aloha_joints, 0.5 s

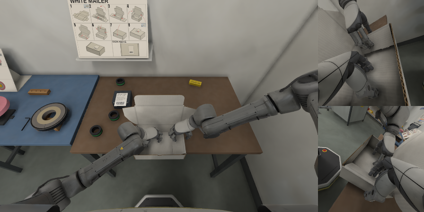R joints 67 49 -115 111 49 -17 8, 468 -125 59, 0 -11 -99, 3 99 -11, 54, tips 13 19 134, 25 86 135, 7 94 135, -11 87 131. L joints 11 23 -49 107 27 -58 -6, 461 34 18, 1 -1 -100, -50 86 -1, 59, tips 12 -12 134, 25 -85 135, 6 -89 135, -11 -89 131. Torso joints 888. Base. Head 0 52. Camera 126 -1 780, 62 0 -78, 0 -100 0
[0.184, 0.404, -0.859, 1.868, 0.465, -1.006, -0.105, 0.57, 0.012, -0.012, 0.134, 0.025, -0.085, 0.135, 0.006, -0.089, 0.135, -0.011, -0.089, 0.131, 1.175, 0.860, -2.014, 1.939, 0.858, -0.300, 0.146, 0.52, 0.013, 0.019, 0.134, 0.025, 0.086, 0.135, 0.007, 0.094, 0.135, -0.011, 0.087, 0.131, 0.888, 0.000, 0.000, 0.000, 0.000, 0.899]

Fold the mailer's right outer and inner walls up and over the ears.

[0.172, 0.406, -0.860, 1.837, 0.477, -0.958, -0.129, 0.56, 0.012, -0.014, 0.134, 0.025, -0.088, 0.136, 0.006, -0.089, 0.136, -0.011, -0.089, 0.131, 1.151, 0.844, -2.000, 1.914, 0.852, -0.265, 0.140, 0.58, 0.012, 0.013, 0.134, 0.025, 0.089, 0.136, 0.007, 0.089, 0.135, -0.011, 0.090, 0.131, 0.887, 0.000, 0.000, 0.000, -0.001, 0.899]
